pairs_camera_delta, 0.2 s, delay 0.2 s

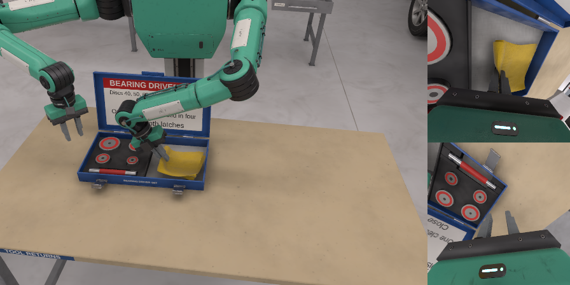R -449 -27 1124, -3 76 65, -75 41 -52, 30. L -172 55 1227, 47 70 54, 88 -32 -35, 3. Base. Camera 876, 3 -76 -65

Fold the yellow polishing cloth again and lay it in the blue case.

R: position x=+1 y=+0 z=+0 rotation rx=+0.0 ry=-0.1 rz=+0.0 | L: position x=-9 y=+2 z=+3 rotation rx=-0.1 ry=-0.1 rz=+0.2 grip=-3 | base forward=+0 left=+0 turn_left=+0.0
